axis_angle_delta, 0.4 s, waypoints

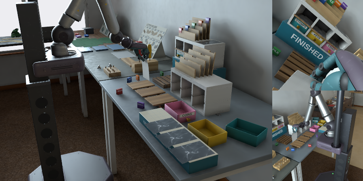R 536 31 185, 34 1 -94, 94 1 34, 0, tips 15 38 124, 24 50 126, 6 51 124, -10 43 56, -22 42 51. Base. Camera -107 -1519 630, 33 87 -36, 93 -36 -3

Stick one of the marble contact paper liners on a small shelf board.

position: 0.0 0.0 -0.6; gripper: 0.0; thumb: 0.1 0.6 -0.2; index: -0.1 -0.3 -0.1; middle: -0.1 -0.3 -0.1; ring: 0.1 -0.1 0.0; little: 0.1 -0.1 0.1
base: 0.0 -0.1 0.0
